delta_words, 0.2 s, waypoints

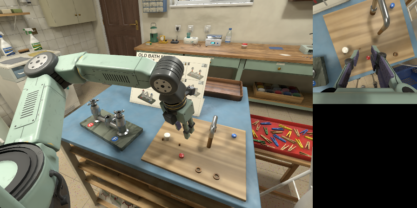R 82 374 398, 25 93 26, 72 0 -69, 33. Base. Camera 508, -2 56 83, 100 4 0

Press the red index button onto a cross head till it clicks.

R left 5 down 60 near 27 tipnear 14 cw 6 tipleft 15 B500500500
